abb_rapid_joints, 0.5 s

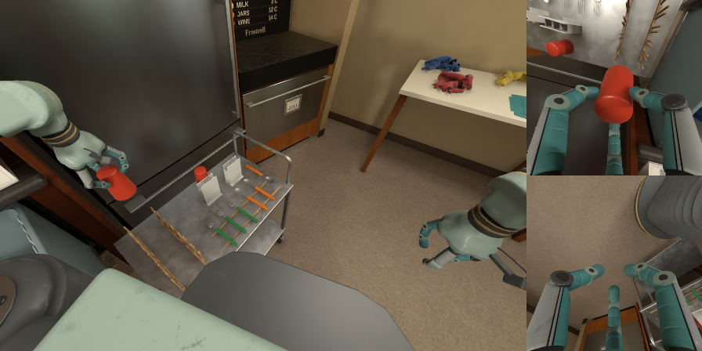R joints 81 61 -84 123 -131 110 116, 400 -286 442, 0 0 -100, -1 100 0, 34, tips 0 -25 146, 22 12 146, -21 12 147. L joints 88 103 -83 115 119 -104 70, 304 570 497, 15 7 -99, -89 -42 -17, 49, tips 0 33 146, 28 -16 146, -28 -16 146. Torso joints 358. Base. Head 20 48. Camera 97 32 915, 63 23 -74, 34 -94 0
T_ROB_R: MoveAbsJ [80.7,61.1,-83.9,123.4,-130.6,110.1,116.1], vmax, fine, tool0;
T_ROB_R: g_MoveTo 33.7;
T_ROB_R: Set_thumb [0.0,-25.2,146.4];
T_ROB_R: Set_index [21.6,12.4,146.4];
T_ROB_R: Set_middle [-21.3,12.1,146.9];
T_ROB_L: MoveAbsJ [88.0,102.8,-83.4,115.1,119.0,-104.1,70.2], vmax, fine, tool0;
T_ROB_L: g_MoveTo 48.6;
T_ROB_L: Set_thumb [0.0,32.7,146.4];
T_ROB_L: Set_index [27.6,-15.8,145.9];
T_ROB_L: Set_middle [-28.3,-15.9,146.4];
Set_torso [357.5];
Set_base [0.0,0.0,0.0];
Set_head [20.0,47.9];

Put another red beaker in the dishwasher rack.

T_ROB_R: MoveAbsJ [80.6,60.9,-84.0,122.2,-130.5,109.8,115.4], vmax, fine, tool0;
T_ROB_R: g_MoveTo 34.2;
T_ROB_R: Set_index [21.7,12.7,147.0];
T_ROB_R: Set_middle [-21.7,12.2,147.0];
T_ROB_L: MoveAbsJ [87.8,101.9,-83.3,114.8,118.9,-104.4,70.9], vmax, fine, tool0;
T_ROB_L: g_MoveTo 34.2;
T_ROB_L: Set_thumb [0.0,20.1,142.6];
T_ROB_L: Set_index [12.9,-7.1,140.7];
T_ROB_L: Set_middle [-12.9,-6.3,141.1];
Set_base [-68.3,11.7,9.8];
